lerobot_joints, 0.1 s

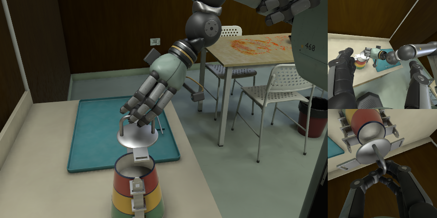R joints 109 20 -99 111 -66 -32 98, 620 30 268, 72 23 -66, 1 94 35, 2, tips 0 -7 144, 23 -2 144, 0 13 147, -23 -3 144. L joints 117 72 -50 143 -67 16 -103, 412 133 531, 66 -62 -42, -50 -78 37, 126, tips 0 76 145, 23 -74 147, 0 -74 147, -23 -74 147. Torso joints 770. Base. Camera 700 544 565, -24 -84 -48, -96 27 0
{"right_j1.pos": 108.7, "right_j2.pos": 19.9, "right_j3.pos": -99.3, "right_j4.pos": 110.9, "right_j5.pos": -65.9, "right_j6.pos": -31.6, "right_j7.pos": 97.8, "right_grip.pos": 2, "right_thumb_x.pos": 0.0, "right_thumb_y.pos": -6.6, "right_thumb_z.pos": 143.8, "right_index_x.pos": 23.0, "right_index_y.pos": -1.6, "right_index_z.pos": 144.1, "right_middle_x.pos": 0.0, "right_middle_y.pos": 13.4, "right_middle_z.pos": 147.4, "right_ring_x.pos": -23.0, "right_ring_y.pos": -2.8, "right_ring_z.pos": 143.9, "left_j1.pos": 117.3, "left_j2.pos": 72.0, "left_j3.pos": -50.5, "left_j4.pos": 143.4, "left_j5.pos": -66.9, "left_j6.pos": 15.9, "left_j7.pos": -103.4, "left_grip.pos": 100, "left_thumb_x.pos": 0.0, "left_thumb_y.pos": 75.8, "left_thumb_z.pos": 144.9, "left_index_x.pos": 23.0, "left_index_y.pos": -74.1, "left_index_z.pos": 146.5, "left_middle_x.pos": 0.0, "left_middle_y.pos": -74.1, "left_middle_z.pos": 146.5, "left_ring_x.pos": -23.0, "left_ring_y.pos": -74.1, "left_ring_z.pos": 146.5, "t1.pos": 770.2, "forward.pos": 0.0, "left.pos": 0.0, "turn_left.pos": 0.0}

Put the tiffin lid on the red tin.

{"right_j1.pos": 108.0, "right_j2.pos": 18.6, "right_j3.pos": -99.3, "right_j4.pos": 109.8, "right_j5.pos": -65.5, "right_j6.pos": -32.2, "right_j7.pos": 97.7, "right_grip.pos": 0, "right_thumb_x.pos": 0.0, "right_thumb_y.pos": 2.0, "right_thumb_z.pos": 139.9, "right_index_x.pos": 23.0, "right_index_y.pos": -2.7, "right_index_z.pos": 143.6, "right_middle_x.pos": 0.0, "right_middle_y.pos": 0.5, "right_middle_z.pos": 142.4, "right_ring_x.pos": -23.0, "right_ring_y.pos": -3.2, "right_ring_z.pos": 143.5, "left_j1.pos": 117.3, "left_j2.pos": 71.9, "left_j3.pos": -50.5, "left_j4.pos": 143.4, "left_j5.pos": -66.9, "left_j6.pos": 15.9, "left_j7.pos": -103.3, "left_grip.pos": 100, "left_thumb_x.pos": 0.0, "left_thumb_y.pos": 75.8, "left_thumb_z.pos": 144.9, "left_index_x.pos": 23.0, "left_index_y.pos": -74.1, "left_index_z.pos": 146.5, "left_middle_x.pos": 0.0, "left_middle_y.pos": -74.1, "left_middle_z.pos": 146.5, "left_ring_x.pos": -23.0, "left_ring_y.pos": -74.1, "left_ring_z.pos": 146.5, "t1.pos": 770.3, "forward.pos": 0.0, "left.pos": 0.0, "turn_left.pos": 0.0}
